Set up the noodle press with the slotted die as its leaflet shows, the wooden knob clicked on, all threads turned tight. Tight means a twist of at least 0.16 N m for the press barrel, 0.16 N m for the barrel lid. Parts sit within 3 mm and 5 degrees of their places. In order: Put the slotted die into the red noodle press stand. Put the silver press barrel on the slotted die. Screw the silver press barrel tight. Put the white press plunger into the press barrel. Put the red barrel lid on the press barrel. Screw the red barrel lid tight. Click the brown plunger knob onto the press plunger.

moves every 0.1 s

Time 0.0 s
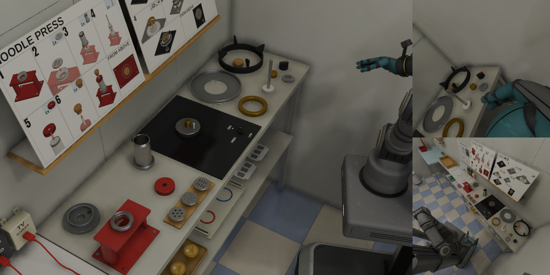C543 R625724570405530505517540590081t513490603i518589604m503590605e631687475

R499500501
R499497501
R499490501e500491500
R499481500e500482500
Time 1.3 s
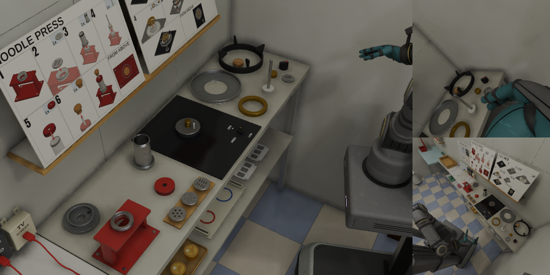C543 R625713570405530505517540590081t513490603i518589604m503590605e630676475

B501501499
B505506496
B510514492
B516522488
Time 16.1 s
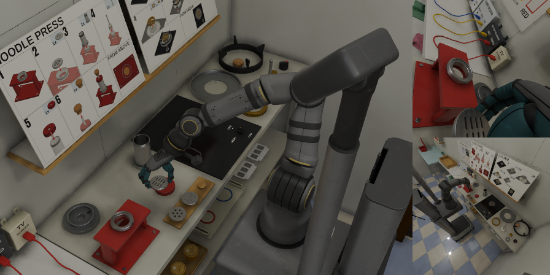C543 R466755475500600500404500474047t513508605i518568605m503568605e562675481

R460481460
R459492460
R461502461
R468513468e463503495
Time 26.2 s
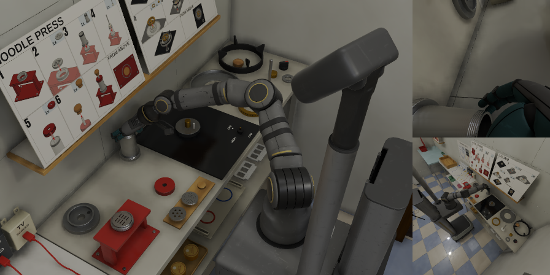C543 R436773543472583548413500450069t513498605i518579605m503580606e541708511

R498505503t500512500i500488500m500488500
Rt500511500i500488500m500488500
Rt500507500i500488500m500488500
Rt500501500i499500500m500499500
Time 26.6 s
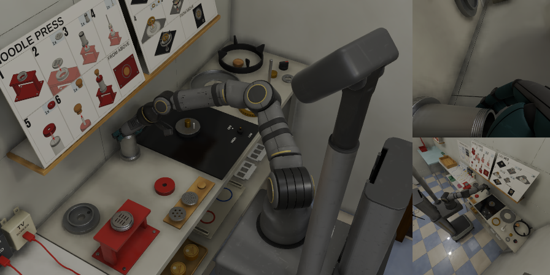C543 R436775544472583548413500450050t513506605i518568606m503568606e540709511

Rt501511500i500495500m501498499
Rt501521498i500490498m501496498
Rt502527496i500485497m500492498
hold
Rt501526495i499483497m500490498
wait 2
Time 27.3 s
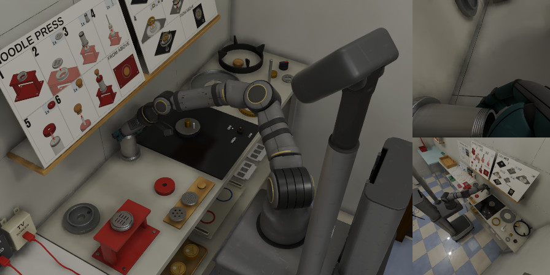C543 R436775544472583548413500450048t513508604i518568605m503569605e540709511

R500489496
R501478491
R502468477
R504465463
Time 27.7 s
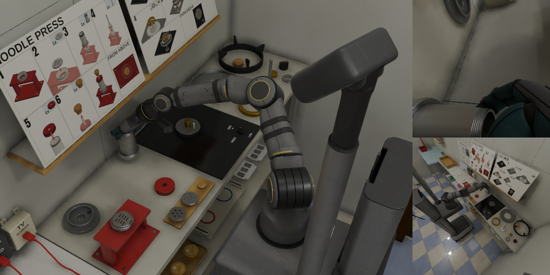C543 R436767539472583548413500450048t513508604i518568605m503569605e541704509

R505464452
R506466449
R506468448500496500500
R506469449500492500500
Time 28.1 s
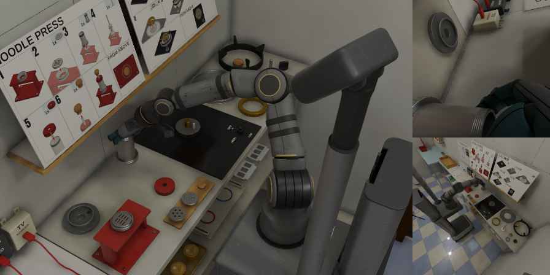C543 R439755520471583548415500448048t513508604i518568605m503569605e545689499

R506470451500486500500
R507471452500482499500
R506472454500479500500e517503505
R506472454499479500500
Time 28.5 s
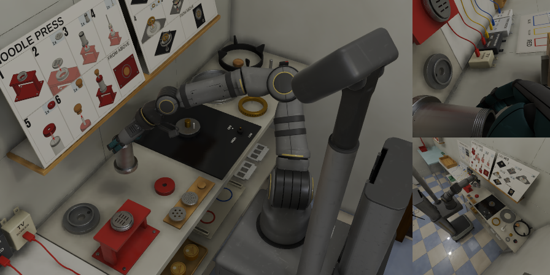C543 R441745501461583540428500430048t513508604i518568605m503569605e552686497

R505473453499478500500
R505475451500478500500
R505478451500478500500
R505481450500478501500
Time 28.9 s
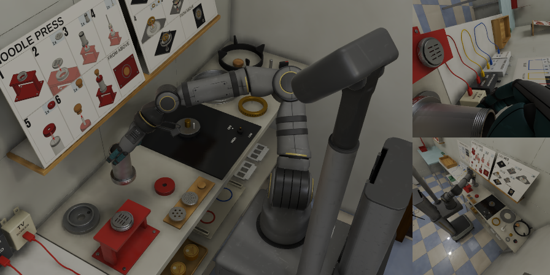C543 R443737485453583530447501415048t513508604i518568605m503569605e554688499

R505487449499478501500
R504494448499478500500
R503504448499479500500
R502513452500480500500
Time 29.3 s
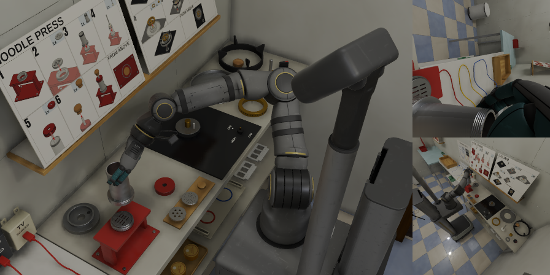C543 R444736463446583514476500403048t513508604i518568605m503569605e550692502

R502521462500484500500
R502523473500488500500
R501516486
R501507495
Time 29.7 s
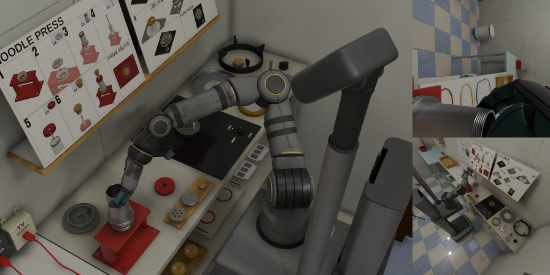C543 R445743453445583506489501401048t513508604i518568605m503569605e544695504

hold
hold
hold
R500498500
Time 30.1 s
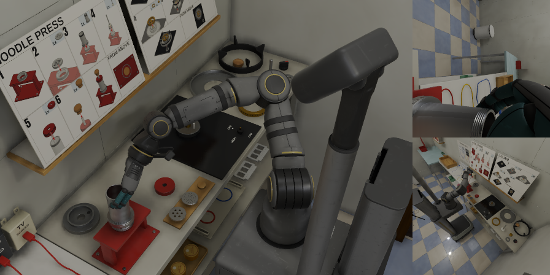C543 R445743453445583506489500401048t513508604i518568605m503569605e544696504

hold
R500499501
R500502502
R500504502499500500500
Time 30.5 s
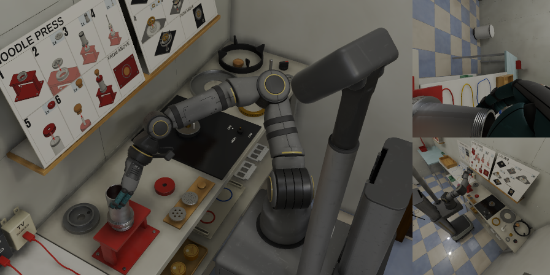C543 R445744453445583506489500401048t513508604i518568605m503569605e544696504

R500504501t499526496
R500504500
R501504500
R501505501
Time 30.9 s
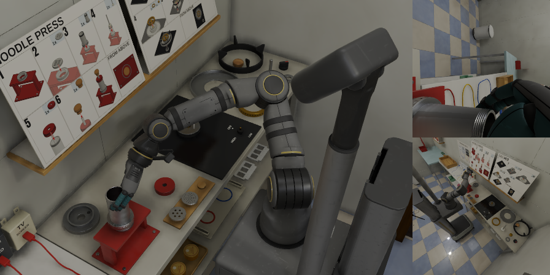C543 R445746453444583505490500401048t511507604i518568605m503569605e543697505

R501505501
R500498501t503526496
hold
hold
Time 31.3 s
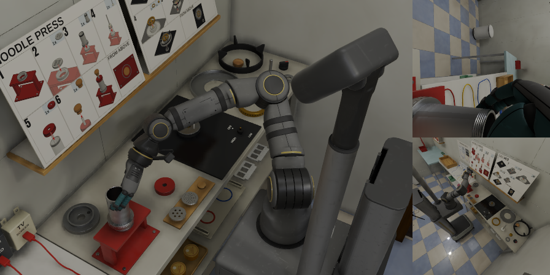C543 R445746453445583505489500401048t512507605i518568605m503569605e543697505

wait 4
R501499500
R502498500
hold
R501500500
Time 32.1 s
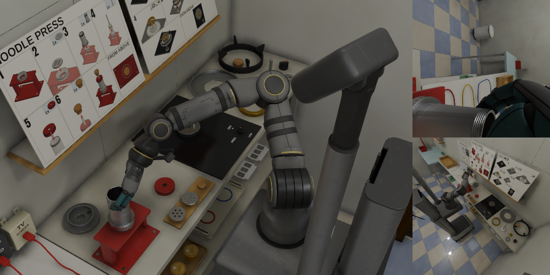C543 R445746453445583506489500401048t513507605i518568605m503569605e544696505

R500502500
R500503500
R500504500
R500499500
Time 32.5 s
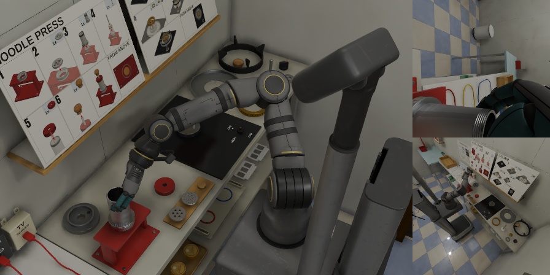C543 R445746453444583506489500401048t512507605i518568605m503568605e544697505

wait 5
Rt502525496i499485498
R500500501t501512499i500493499m500496499
Rt499500500i500501500m500501500
Rt500499500
Rt500498500i500501500m500501500
Rt500498500i500502500m500502500
Rt500497500i500503500m500503500
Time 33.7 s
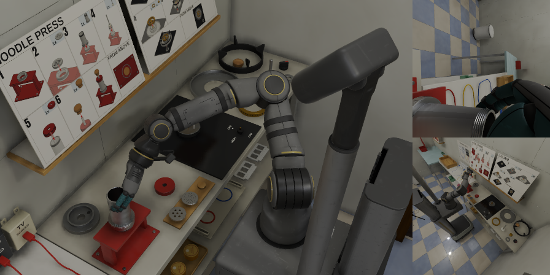C543 R445746453444583506489500401054t512504605i518571605m503571605e544697505

Rt500496500i500506500m500506500
Rt500498500
hold
Rt500501500
R499499500500497496500
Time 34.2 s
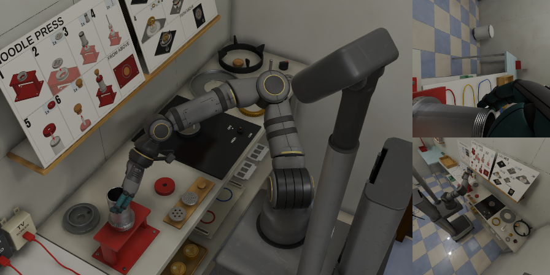C543 R445746453445583506489500401062t512502605i518576605m503576605e544697505

R498499501499493490500
R497498501499489485500
R497498501499488483500
R497498501500488482500
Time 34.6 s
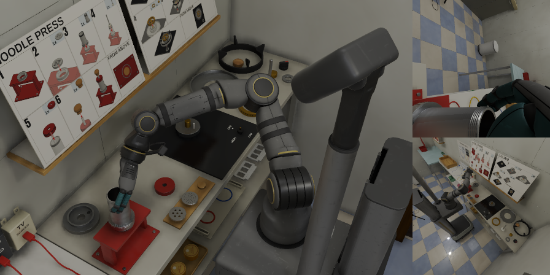C543 R445746453458591499501500400062t512502605i518576605m503576605e535700505

R497499501501488482500
R497499501502488482500
R497499501503489482500
R497499500504489482500
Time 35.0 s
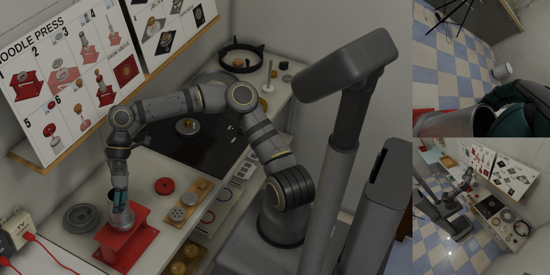C543 R444746453478598496515499401062t512502605i518576605m503576605e522702499

R498499500504488482500
R498499500503491486500
R499500500502495493500
hold
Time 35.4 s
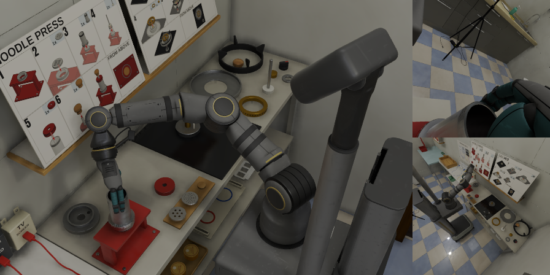C543 R444746453499600499528499404062t512502605i518576605m503577605e511705492

Ri500499500
R501499501t500505500i500494500m500495500
hold
Ri500494500m500495500
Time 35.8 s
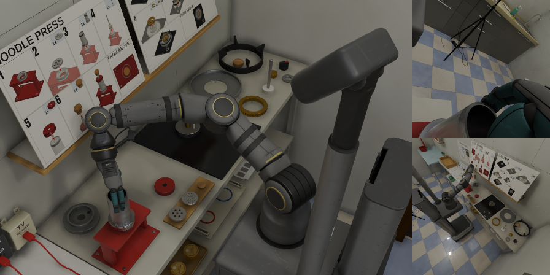C543 R444746453499600500528500404054t512505605i518571605m503572605e511705492

Rt500499500i500495500m500495500
Ri500495500m500495500
Ri499500500m500495500
Rm500495500
Rt501505500i500497500m500499500
Rt501511500i500493500m500497499
Rt501516499i500489499m501495498
hold
Rt501516499i499489499m500493499
Rm500493499
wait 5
R500499502
hold
hold
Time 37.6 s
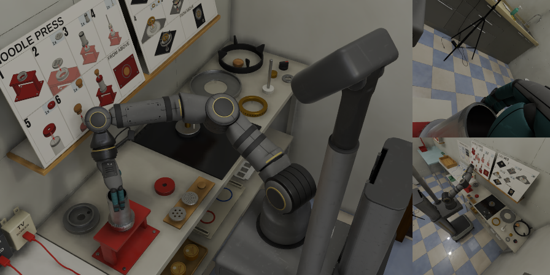C543 R444746453499600500528500404049t512506605i518568606m503568605e511705492

R499499502500521499500
R499499501500542499500
R499499502500556499500
R499499502500558500500
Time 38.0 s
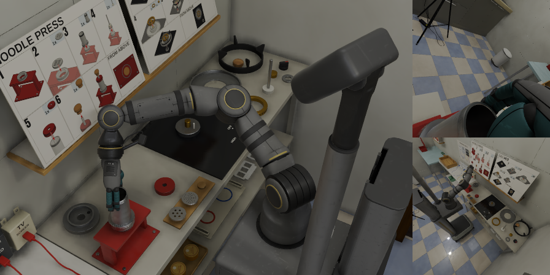C543 R444746453500600500487500401049t513507605i518568606m503568605e520699496

R499499502500558500500e547455489
R499499502500558500500
R499499502500559500500
R499500502500559500500
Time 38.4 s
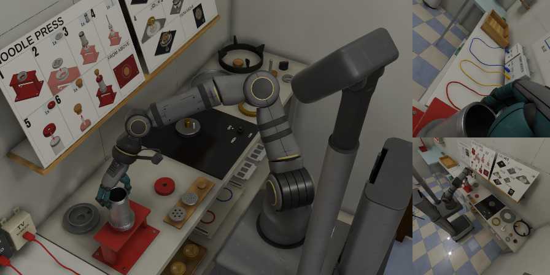C543 R443746453501600500423501436049t513506605i518568606m503567605e536682488

R500501502500558500500
R500501503500556500500
R500500503500551500500
R501499502501547500500
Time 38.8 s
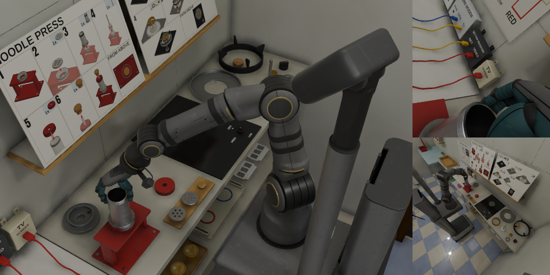C543 R443746454501600499400502503049t513506605i518568606m503567605e542670461

R501500502501547500500e493501491
R501500502501551500500t499515499i500488498e481506512
R501500503501554501500e468513524
R500500502501550501500e459520533
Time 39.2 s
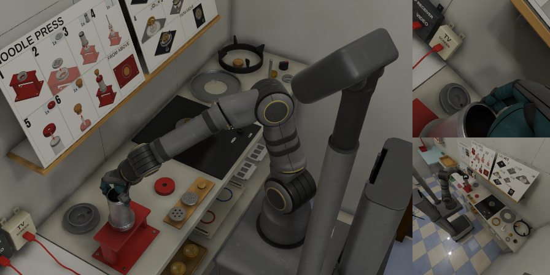C543 R443746454501600499422501562049t513506605i518568605m503567605e536672462

R501500502501545500500e450533543
R501500502500534500500e455537542
R501499502500520500500
R501499502
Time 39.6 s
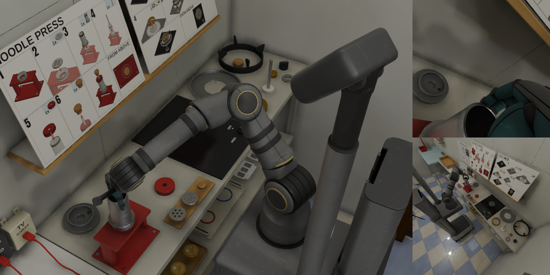C543 R443746454500600500457500591049t511505605i519567605m503567605e521682475

hold
hold
R501499501500499499500t501509500i499495500m500497500
R501499501500495499500t499500500i500500501m500500501
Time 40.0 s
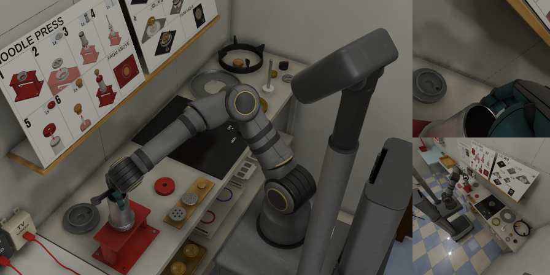C543 R443746454500600500458500591049t512505605i519567605m503567605e520683475

R500499501500478500500t500499500i500501500m500501500e514498513
R500500501500460500500t499498500i500501500m500501500
R500500500499448500500t500498500i500502499m500502499
R500500499499444500500t500498500i500503500m500503500e530510540
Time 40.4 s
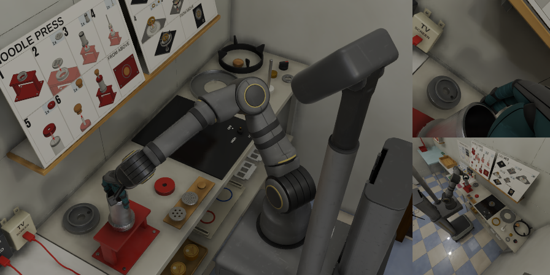C543 R443746454501600500425500566054t512502605i518569605m503568606e528682482

R500499499499443500500t500498500i500503500m500503500
R500498499499443501500t500499500m500503500e517534549
R500498499499443501500t500502500i500504500m500505500
R500499499499443501500t501503500e500554542
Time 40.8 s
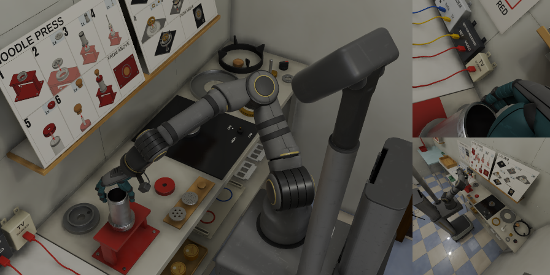C543 R443746454501600501400501499059t512501605i518572605m503573605e535693499

R500499500499443500500i499503500
R501500500499444500500e486542518
R501500500499444500500e482522504
R501500500499444500500e477507493
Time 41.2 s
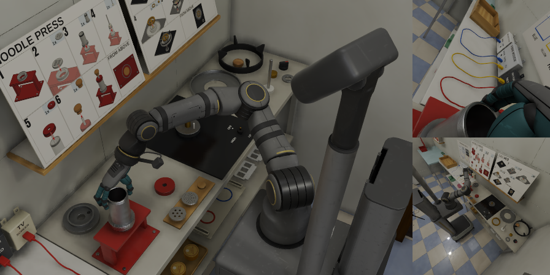C543 R444746453501600501426501432059t512503605i518575606m503575606e530708507

R501500500499443500500e469504486
R501499500499443500500e462505480
R501499501499443501500e459506475
R501499501499446501500t500503500i500498500m500497500
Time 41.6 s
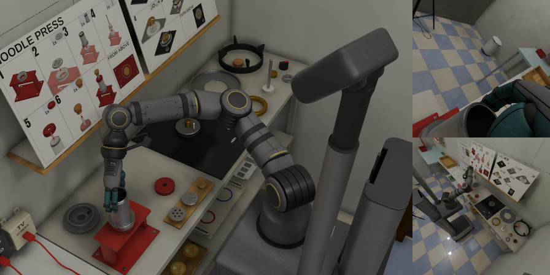C543 R444746454501600500491500400059t512504605i517575606m503575606e518710501

R501499501500463500500t500505500i500496500m500495500e470503476
R500500500501481500500m500495500
R501500500501493500500t500499500i500496500m500495500
R501500500501497500500t500499500i500496500m500495500
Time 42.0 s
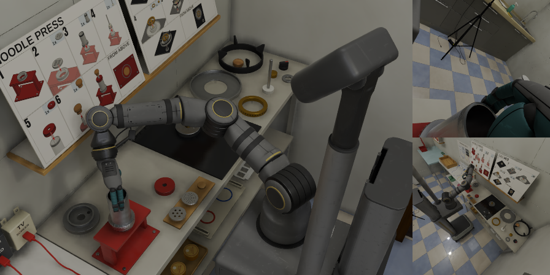C543 R444746454500600499525499403052t513506605i517571605m503570606e510711494

R500500500501498500500i500496500m500498500
R500500501501501500500i500495500m500501500
R500500501500519500500t500504500i500499500m500498499
R500499501500540500500t500510500i500496500m500496499
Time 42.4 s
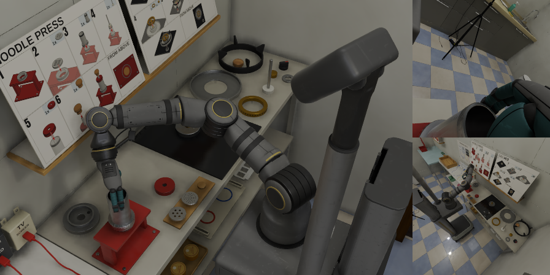C543 R444746453500600500525500403052t513504605i518569606m503569606e511711495

R500499501500554500500t501516499i500492499m500494499
R500499501500558500500t501516499i500490499
R500499501500558500500i499489499m501493499
R500499501500558501500
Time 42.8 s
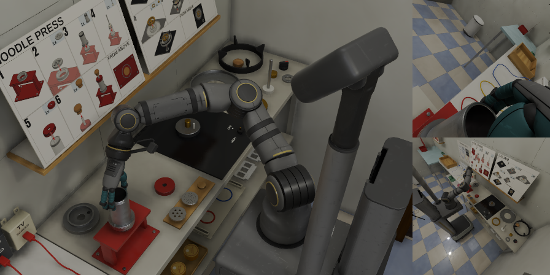C543 R444746453501600501460501409049t512507605i518569606m503568605e528699501

R500499501500558501500t502515499
R500499501500558501500m500493499
R500500501500558500500
R500501501500558500500
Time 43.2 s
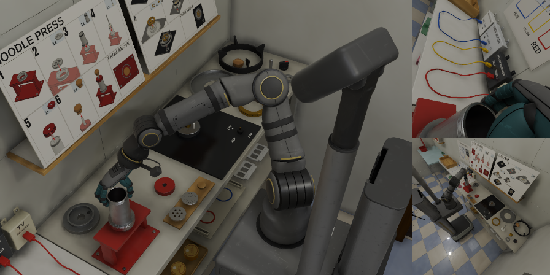C543 R444746453501600501408501460049t513507605i518569606m503568605e540678483

R500501501500557500500
R501499501500557501500
R501499501501557501500e487501481
R501499501501557501500e472511513
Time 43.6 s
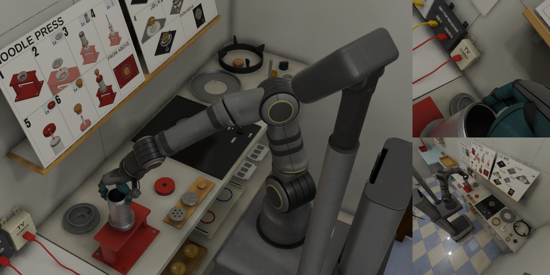C543 R443746454502600499409502540049t512507605i518569606m503569605e540670460

R500499502501552501500e462517525
R500500501501546500500e456525531
R500500500501539500500e450538540
R500500501501527500500e461535534
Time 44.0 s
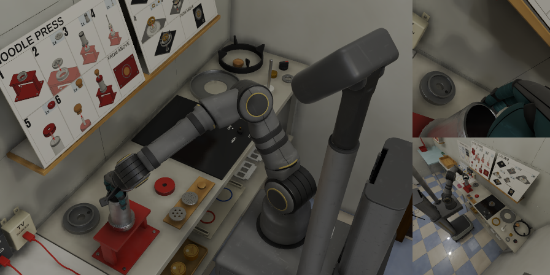C543 R443746454501600500448501586049t513507605i518569606m503568605e524679472

hold
hold
hold
Rt502513499i500492499m500495499
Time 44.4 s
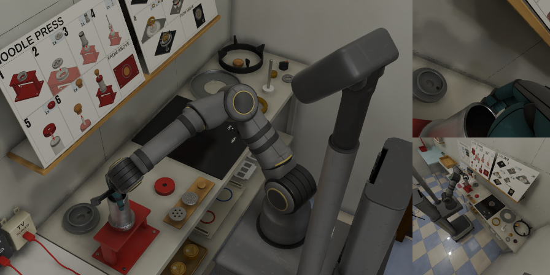C543 R443746454500600500459500591049t513507605i518568606m503568605e519684476

R501499500500495501500t501505500i500497500m500498500
R500499500500478501500t500499500i500501500m500501500
R500500500500460500500i500501500m500501500e527497524
R500500500500448500500t499498500i500502500m500502500
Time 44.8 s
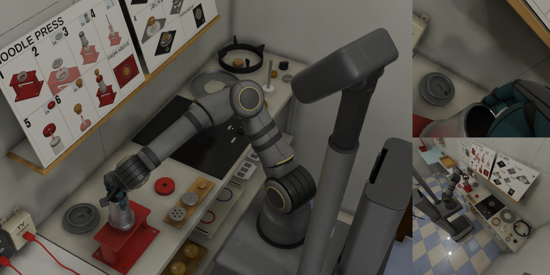C543 R443746454500600500437500578052t513505605i518570606m503569606e524683480

R500500500500444500500t499498500i500502500m500502500e530513542
R500499500499444500500t500496500i500503500m500503500
R500499500499444500500t500498500i500503500m500503500e518535548
R500499500499444500500t500501500i500503500m501504500
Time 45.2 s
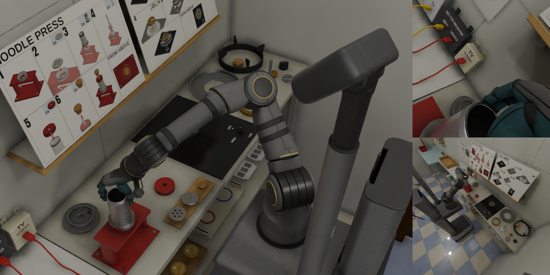C543 R443746453501600501401501517058t513502605i518573606m503572606e533690496

R500499500499443501500t500501500e501552540
R500500501499444501500e493550529
R501501501499444500500e488536515
R501500500500443500500e482519502
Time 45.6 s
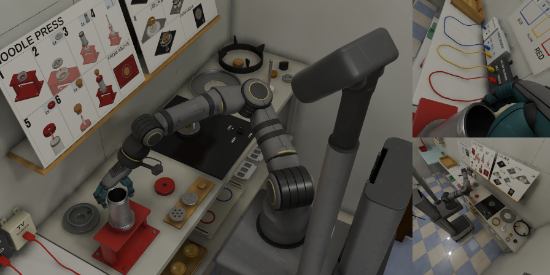C543 R444746453500600500415500447059t513503605i518575606m504575606e532707507

R500499500500443500500e475509493
R500500500500443500500e468506487
R501500500500443500500e463504480
R501500500500443500500e458506474
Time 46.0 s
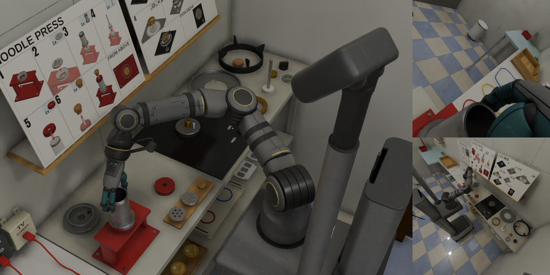C543 R444746453500600501473501404059t513503605i518575606m504575606e521710503

R501499500500447500500t500502500i500499500m500497500e459504469
R500499500500463500500t500504500i500497500m500495500
R500499501500481500500t500504500
R501499501500493500500t500499500i500497500m500495500
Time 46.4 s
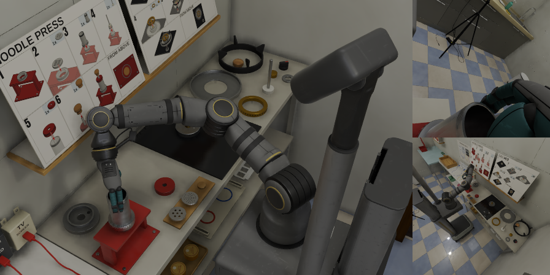C543 R444746453500600500524500403055t513505605i518572606m504571606e510711495

R501500501501497500500i500497500m500495500
R501500500501498500500i500496500m500494500
R500500500501501500500i500496500m500500499
R500500501500519500500i500496500
